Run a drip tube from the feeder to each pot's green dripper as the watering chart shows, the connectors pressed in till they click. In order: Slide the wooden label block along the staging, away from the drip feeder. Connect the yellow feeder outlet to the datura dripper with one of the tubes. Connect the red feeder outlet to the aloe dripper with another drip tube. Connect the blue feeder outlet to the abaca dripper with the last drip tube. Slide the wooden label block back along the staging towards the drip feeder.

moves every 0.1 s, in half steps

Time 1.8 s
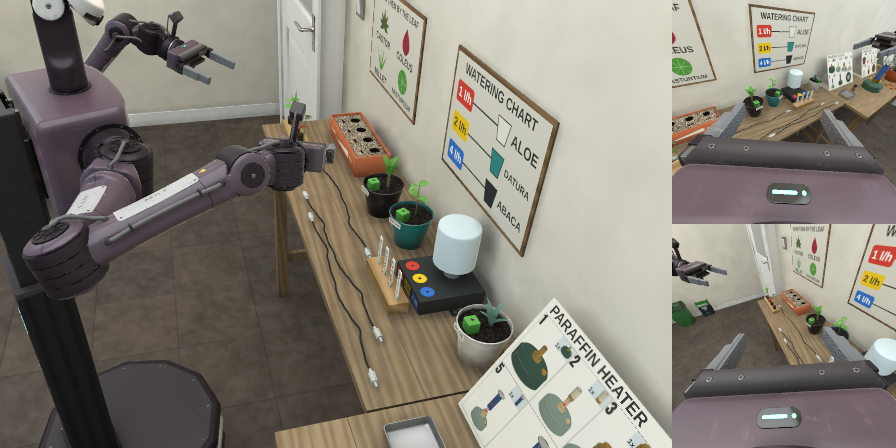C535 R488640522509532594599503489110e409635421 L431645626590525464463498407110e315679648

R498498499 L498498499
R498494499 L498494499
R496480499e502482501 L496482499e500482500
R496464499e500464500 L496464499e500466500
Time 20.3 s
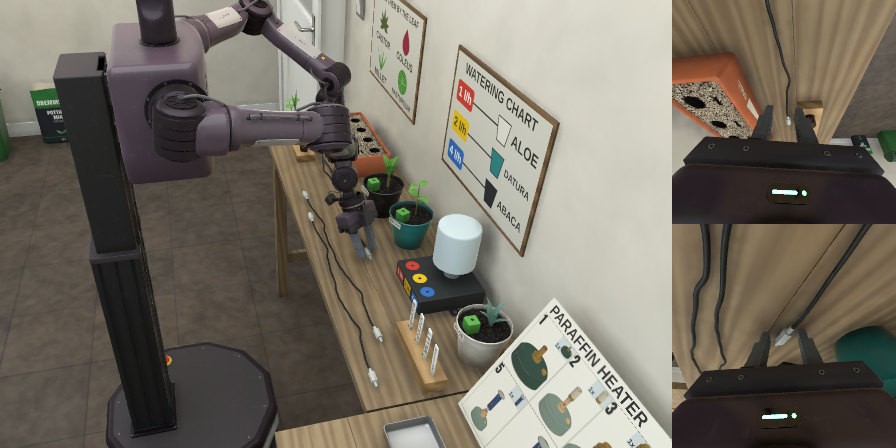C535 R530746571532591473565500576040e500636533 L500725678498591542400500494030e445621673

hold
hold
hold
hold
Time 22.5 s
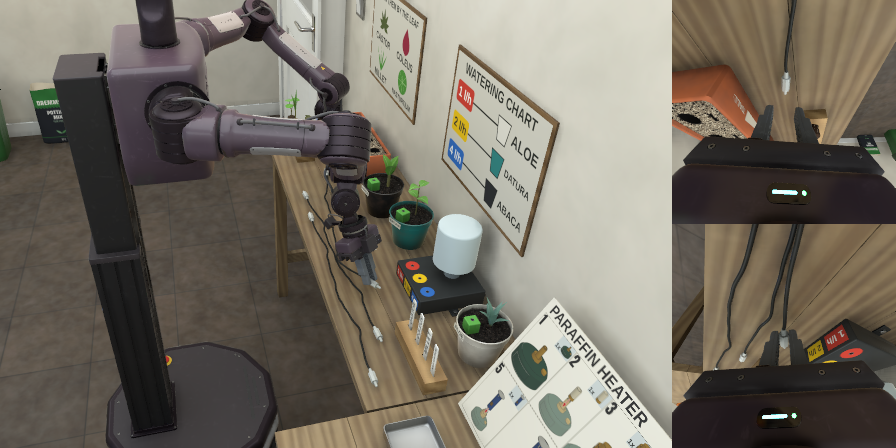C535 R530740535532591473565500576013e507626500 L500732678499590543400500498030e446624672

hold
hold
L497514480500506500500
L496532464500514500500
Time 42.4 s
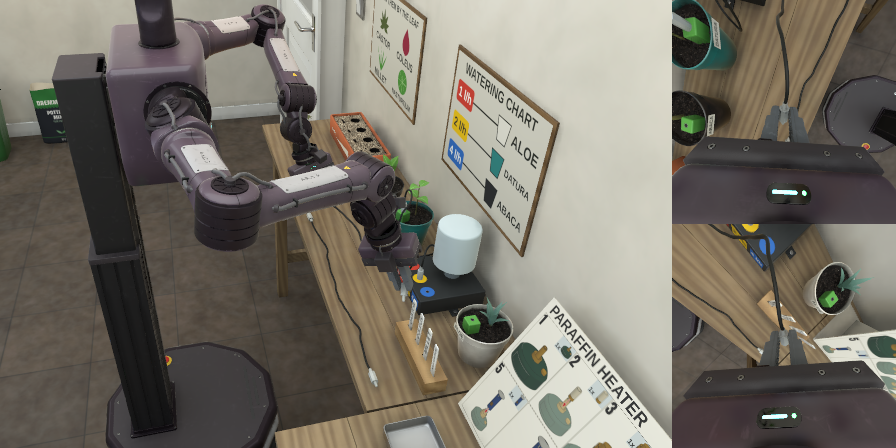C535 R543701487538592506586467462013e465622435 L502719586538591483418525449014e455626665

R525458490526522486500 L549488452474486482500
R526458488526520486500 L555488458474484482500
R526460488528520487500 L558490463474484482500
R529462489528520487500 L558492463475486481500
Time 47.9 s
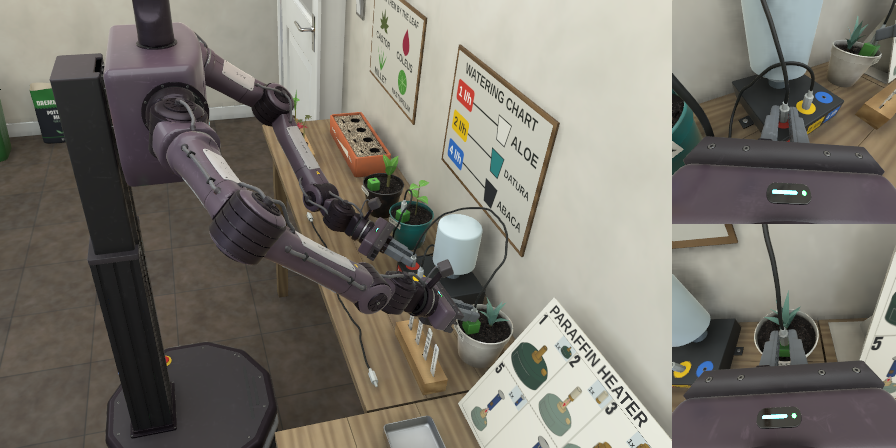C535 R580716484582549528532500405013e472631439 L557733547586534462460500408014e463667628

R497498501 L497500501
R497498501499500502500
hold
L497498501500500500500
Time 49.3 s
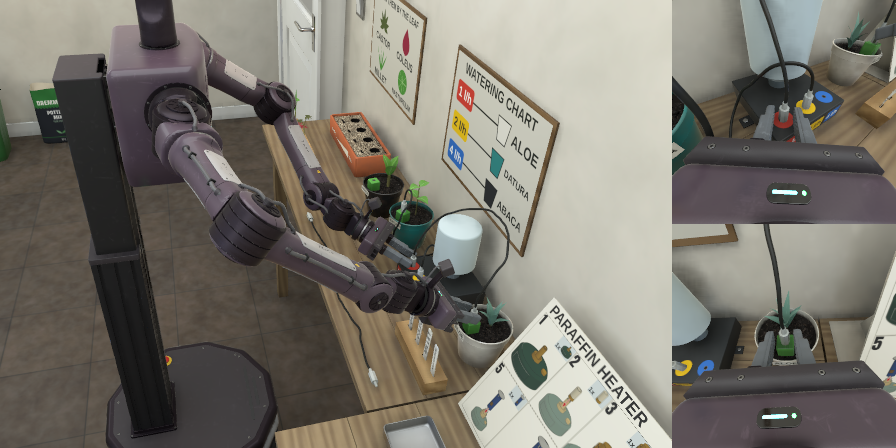C535 R580716484582550528532500405027e471631438 L556733548586535463460501408027e463666629

hold
hold
R470480494 L474490512
R444466484498498499503 L451482525502502501504
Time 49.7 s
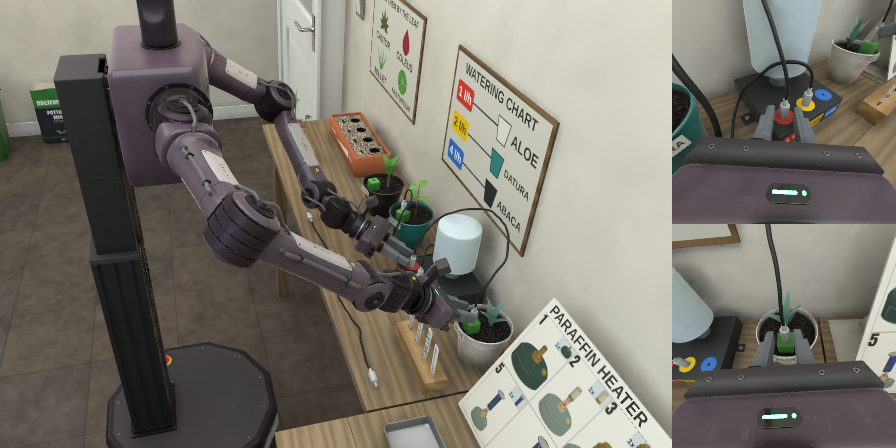C535 R576713482582551528533500405027e468630437 L553732549586536463460501408027e463666631

R438462484488490504500 L440480536509506505500
R446468491480482508500 L442484537515510512500e496458560
R459478496475478510500 L454492535520512516500e499452551
R467486497474478512500 L463496532524514517500
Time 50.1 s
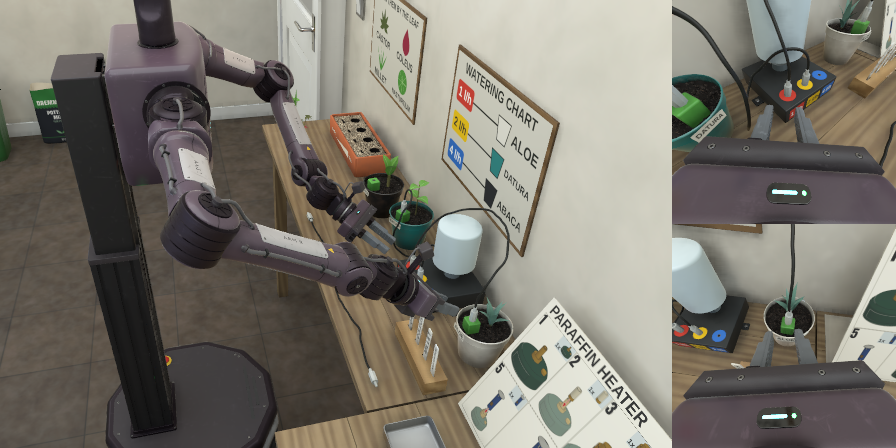C535 R565707480574560530545488412030e455627431 L542729557579548462453508412031e461658645

R467488497474476512500 L467496528524516517500
R465488496474476512500 L467494528524514517500
R463488497475478510500 L464494530523514519500
R463490497475478510500 L463494532525514519500
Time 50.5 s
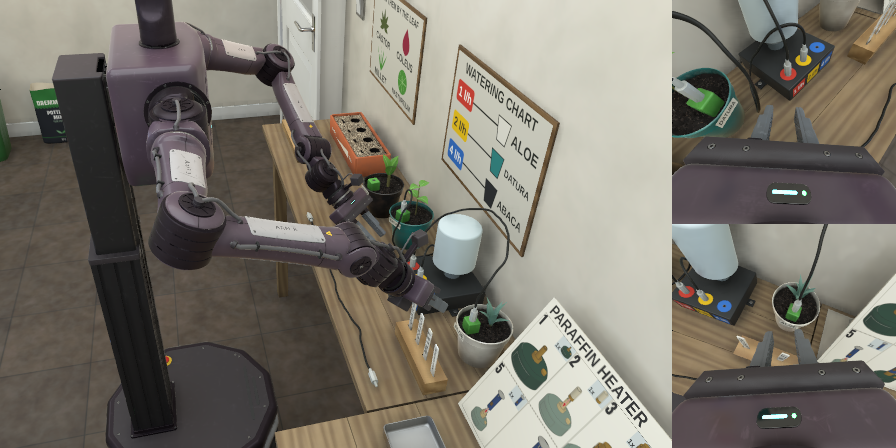C535 R558705479564571529561477424030e450626430 L534728563568564464442516420031e461649652

R463494497474476512500 L463496532526514518500
R465496498474476512500 L464496530524516517500
R465496498473478511500 L466496530523516519500
R463496497473478510500 L465496532525514519500
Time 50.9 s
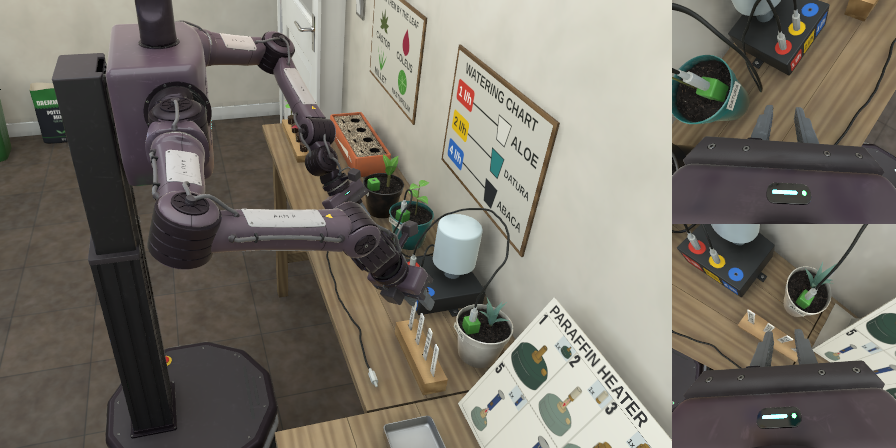C535 R550705479552582524575469442030e449626429 L527727570554578470431522431031e461641655

R463498497475478510500 L463496532523514519500
R463498497474478512500 L464494530524514517500
R464500500474478512500 L466496530526514518500
R465504498474478512500 L466496530525514519500
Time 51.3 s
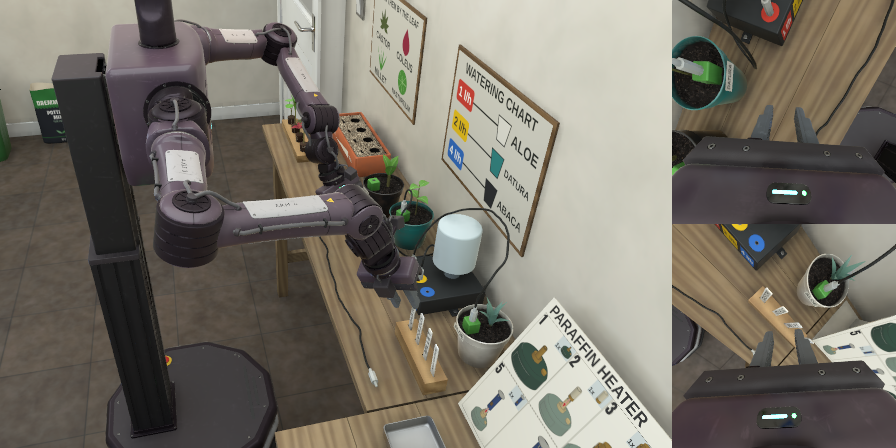C535 R543705478541590515586467462030e451625430 L519727577541589480421523443031e463635655

R465506498473476511500 L466496530524514517500
R463506497473476511500 L464496530524514517500
R465510498475478510500 L463496532525514519500
R466514499475478510500 L463496532525514519500
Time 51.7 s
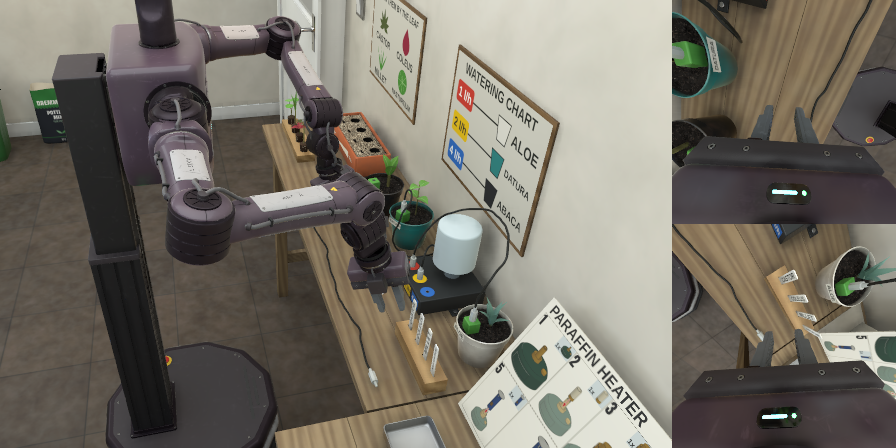C535 R535707477532595503594469485030e455625431 L512726583526596494412521457031e466629651

R468518499474478512500 L464496530524514517500
R473520499473478511500 L464496530524514517500
R475524498473478510500 L464496530524514517500
R477526498475478510500 L466496530524514517500e519478464
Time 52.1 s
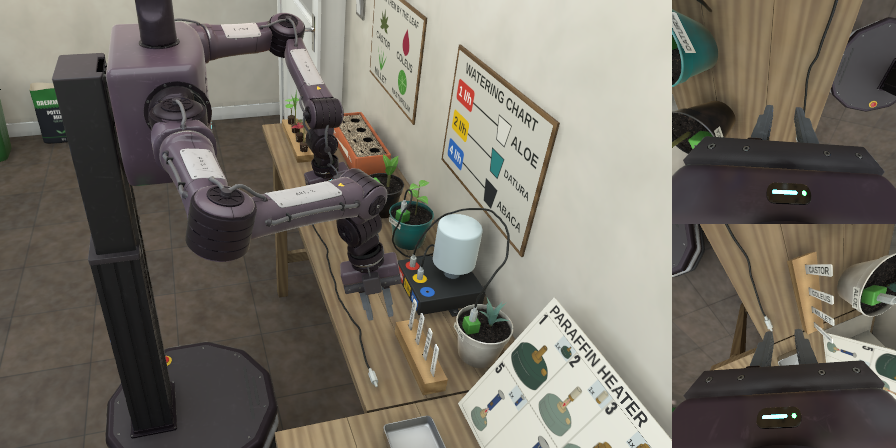C535 R530713477525596489597476507030e462625433 L505725590514599509406516470031e469626646

R479528499474478512500 L465496532524514517500e520474461
R482528498473478511500 L465496532524514517500e519466454
R484530498473476510500e549504528 L464500530524514517500e519466447
R484532497475476510500 L463502532526514518500e517474447
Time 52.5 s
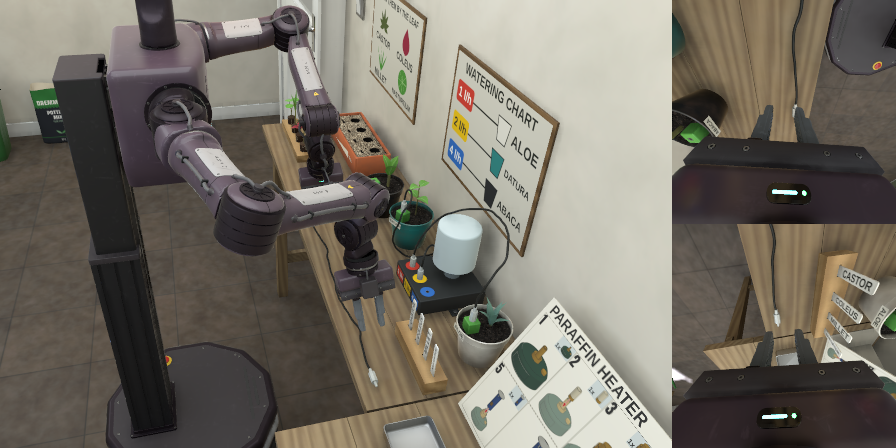C535 R527720476520594474595488528030e472627438 L497725596503596526402508483031e473619637

R489532496475478510500 L464506536524514517500e516480450
R486540493475480510500 L463518540522512516500e512488453
R495544490483486507500 L475528536513508511500
R499546485492494504500 L484534526
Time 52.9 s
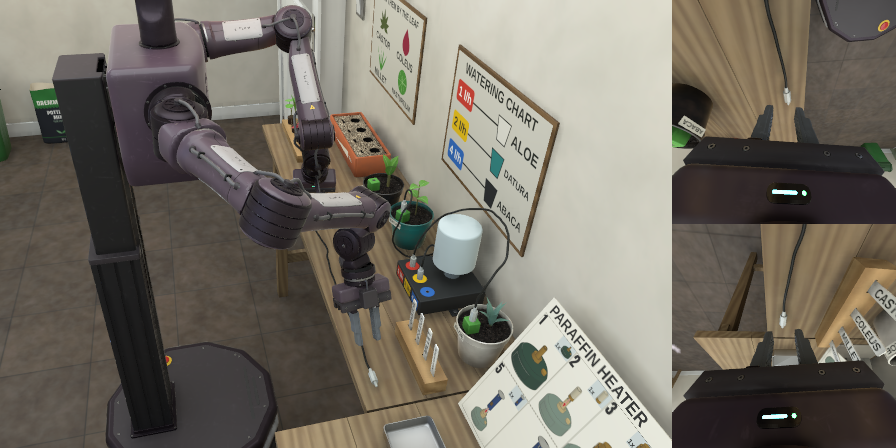C535 R525729473518591462591499541030e481628445 L491730604496592539400500491031e476616628

R500526489497498501500 L493520514
R497508497 L496506505
hold
hold
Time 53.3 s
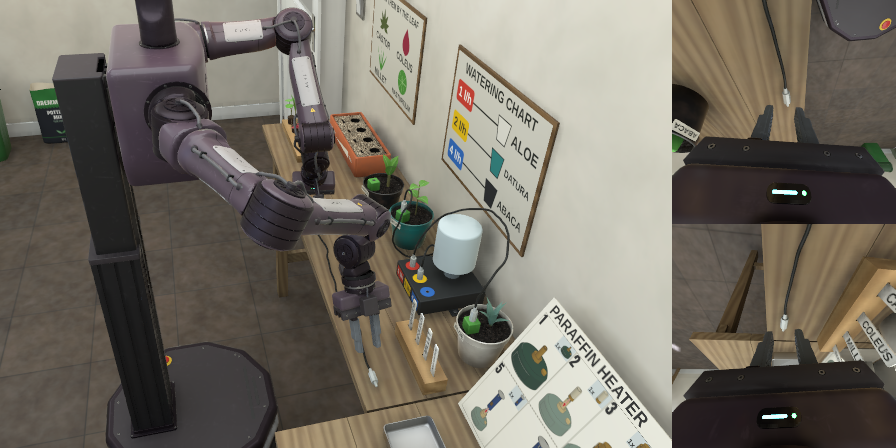C535 R525732472517591462591500542030e481629445 L491732605496592539400500491031e476618629

R503518492 L493520508500498500500
R508538484501500498500 L490542516502496501500
R509548480 L491552518501496498500
R509546480 L493548519501496498500
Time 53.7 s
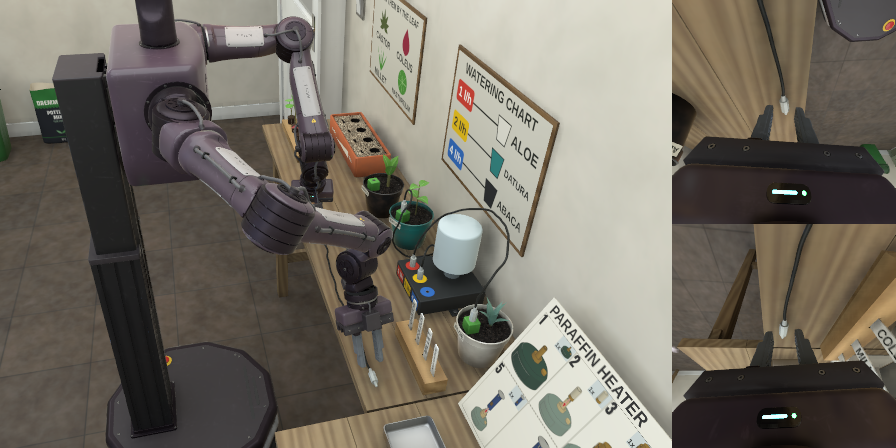C535 R527741469518591462591500541030e481632446 L490741608496592539401500489031e476623629

R506538483 L493540519
R504528489 L495530513e497530508
R500514494e506504506 L497514508
Re504500506 L497504503
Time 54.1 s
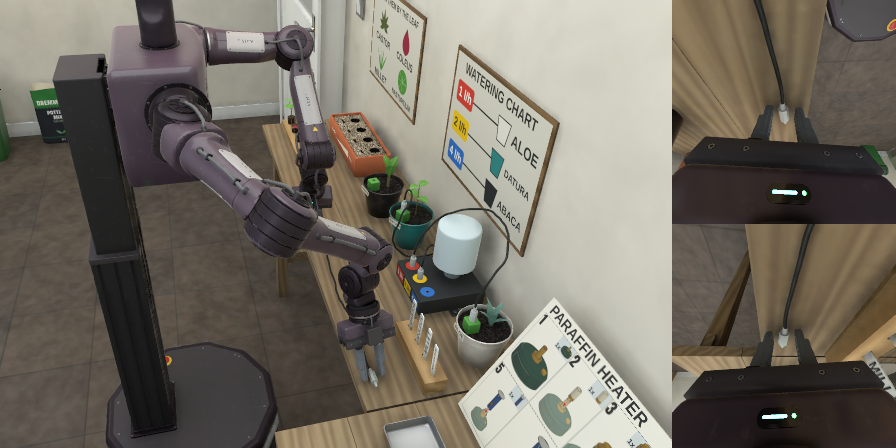C535 R529746466518591462591500542030e482634447 L489746610495592539401500488031e475629630

hold
R496498501500500500470 L497500501500500500470
hold
hold
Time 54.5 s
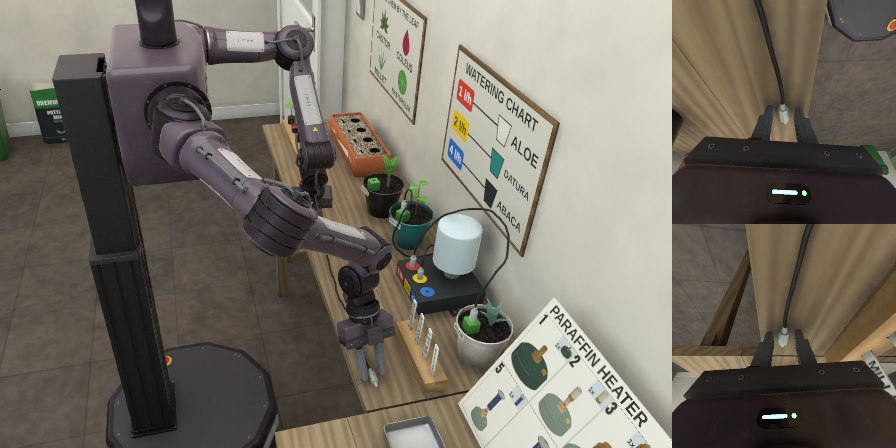C535 R528746466518591462591499542022e482634447 L489746610495592540401500488022e476629630

L497498501
hold
hold
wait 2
R493466508 L497466501498500499500
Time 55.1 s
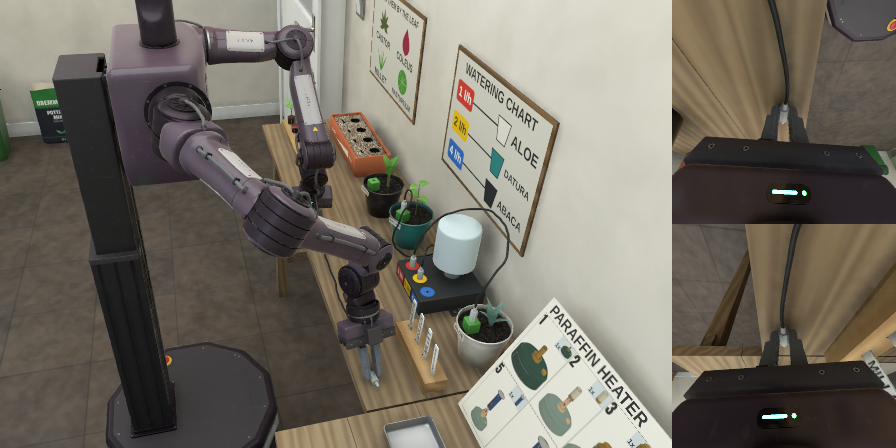C535 R528746466518591462591499542014e482634447 L489746610495592539401500488013e476628630

R488436515501502498500 L499434502497498497500
R487428519511510493500 L503430503491490488500
R488438517520518490500 L505444504485482482500
R493448519527520490500 L509456505485478478500
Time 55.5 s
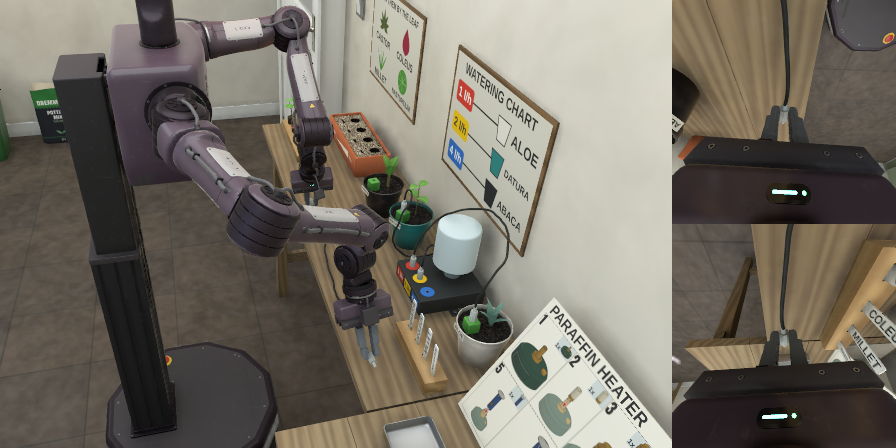C535 R526732470520593468593492535014e475629441 L490733611500594533402507481013e472618639

R497456520527522489500 L513466505483478475500
R501462522528522487500 L515470505483478477500
R502464524528522487500 L517472506481478476500
R504466531527520489500 L519474507482478474500
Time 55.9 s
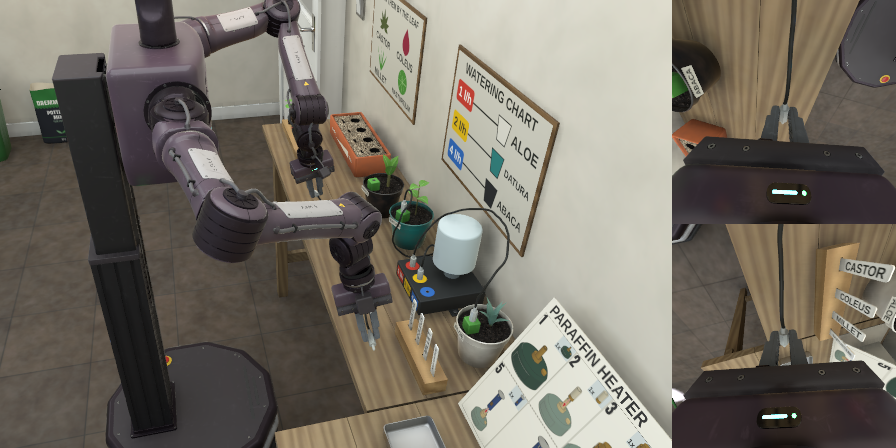C535 R527724474525596485596478515014e464627434 L494726612513597522410521462013e465613652

R505470534527520489500 L519474507483478475500
R509476535528522487500 L523476508483478475500
R510480538528522487500 L525478509482480474500
R512484538527522489500 L525482509481480476500
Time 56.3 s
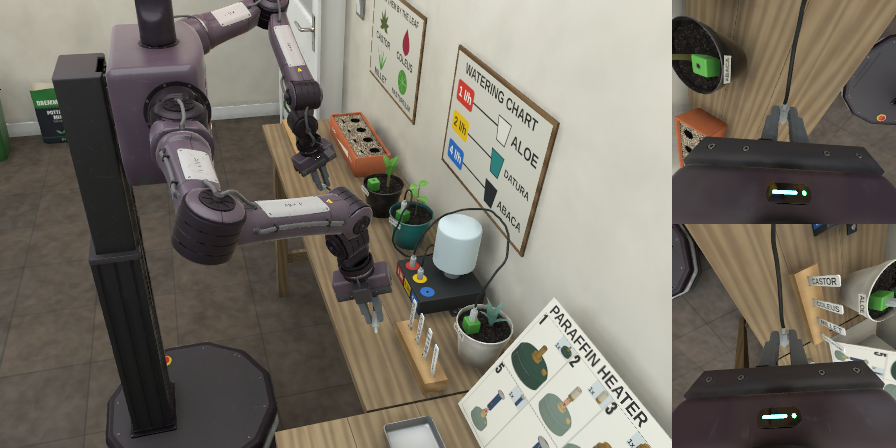C535 R529718482532595500594468494014e457626432 L499721613529595512422530445013e457612662

R514488539527522489500 L526482509483478477500
R516490540528520487500 L526484509483478475500
R516492540528520487500 L526486509483478475500
R513492541526522486500 L526486509482478474500
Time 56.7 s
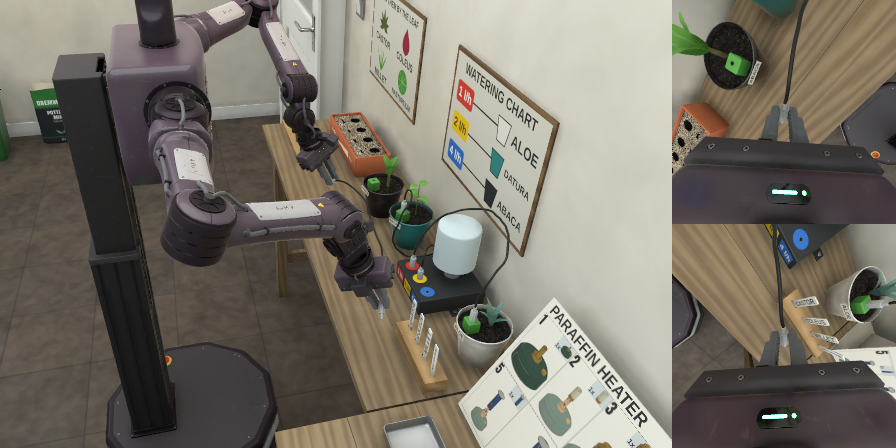C535 R533716490542590514588463471014e454626431 L506717615544590506439535429013e449614669

R513494541526522486500 L526484509482478474500e466526530
R516494540528520487500 L526484509483480475500e462532529
R516494540528520487500 L528484510483480475500e465532526
R516494538527522489500 L528484510482478474500e468522518
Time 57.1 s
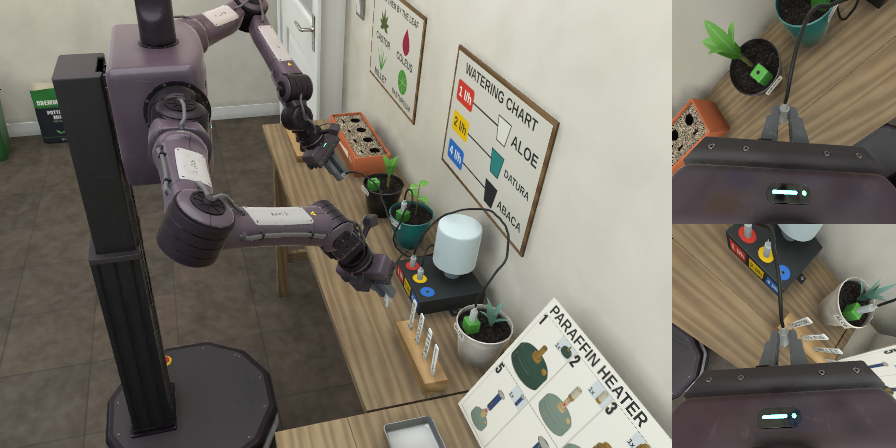C535 R537716499554581524578463450014e454626430 L512714617559580503459534415013e441620675

R518496538527522489500 L526484509482478474500
R521500537528522487500 L527482507482478474500
R523500536528522487500 L527482507483478475500
R524502534526520486500 L525482509483480475500
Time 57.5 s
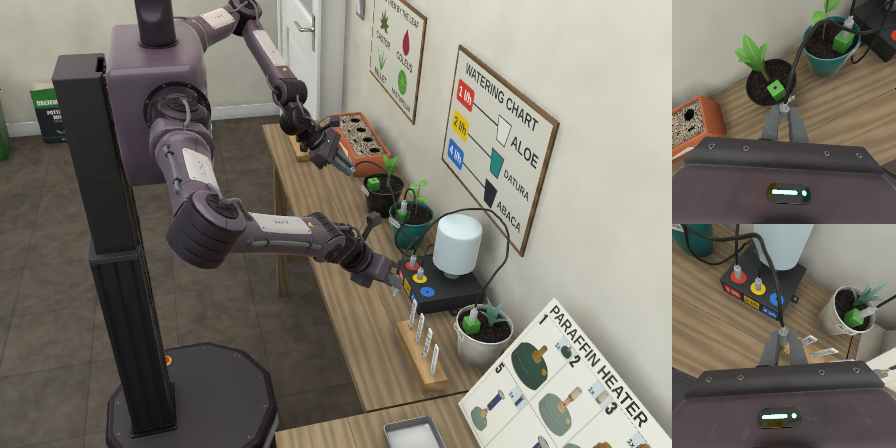C535 R542716507565570530565470430014e458628432 L519711618573568505480527406013e437624678

R525504532526520486500 L525480509482480474500e487520506
R525506530528522487500e547516523 L525476509482478474500e490530505
R528506529528522487500 L521474507483478475500
R530508528526522486500 L517472506483478475500
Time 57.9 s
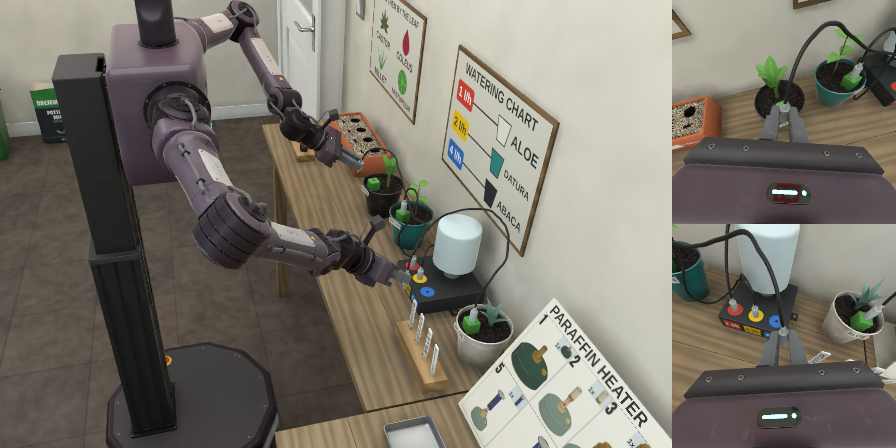C535 R548717514576557531549480415014e467631436 L524706620583555509500516401013e435628679

R531514526526522486500 L518472504482480474500e508526494
R537518526526520486500 L525484507483480475500e515540488
R543520528523518489500 L532500511485480478500e531540479
R547522529515512495500 L535522510490488486500e531532477
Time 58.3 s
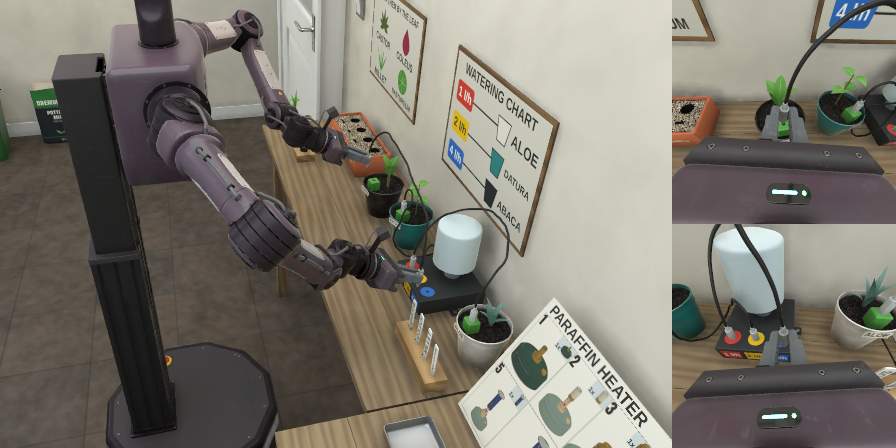C535 R557721519585543529535494406014e478640445 L530703622589541517518502402013e439635676

R544522524 L529536508
R525512513 L513526505
hold
hold
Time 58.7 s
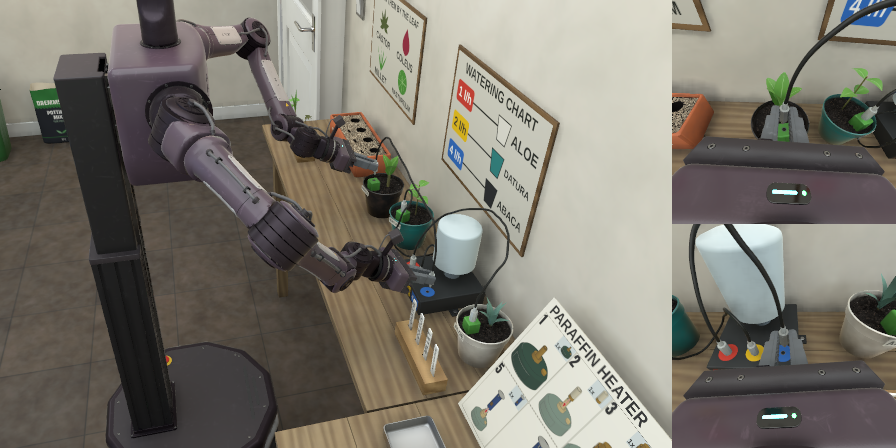C535 R564725523586542528533496406014e482643450 L535709623590540518519500402013e442638674

R496498501
hold
hold
hold
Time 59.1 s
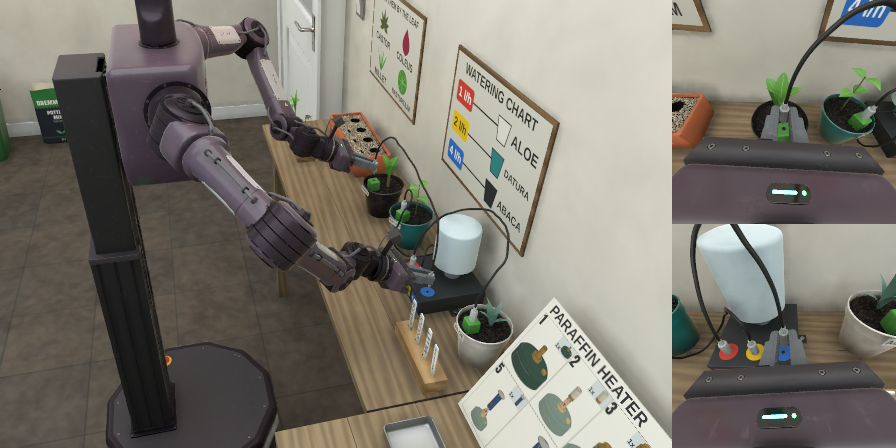C535 R563725523586542528533496406014e483643450 L534708623590540518519500402013e442638674

R498498499501500498500 L498498499
L498498499
hold
hold
